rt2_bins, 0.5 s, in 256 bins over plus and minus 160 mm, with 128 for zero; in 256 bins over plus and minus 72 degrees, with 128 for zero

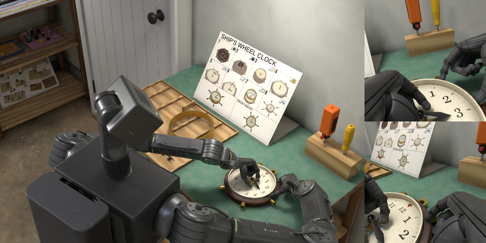R 575 -187 834, -14 66 -74, 98 21 0, 41, tips 14 3 104, 13 76 105, 5 37 63, -8 34 56, -18 33 50. L 554 -114 836, -2 -53 -84, -99 14 -6, 13, tips 10 -20 105, 13 -55 105, 5 -36 62, -8 -34 55, -18 -32 50. Base. Camera -530 -652 2054, 61 48 -63, 61 -79 -1

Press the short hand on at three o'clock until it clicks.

0 128 128 128 128 128 128 172 129 128 128 128 128 128 128 128 128 128 128 128 128 128 128 131 134 132 159 127 120 223 130 125 128 128 128 128 128 128 128 128 128 128 128 128 128 128 128 128
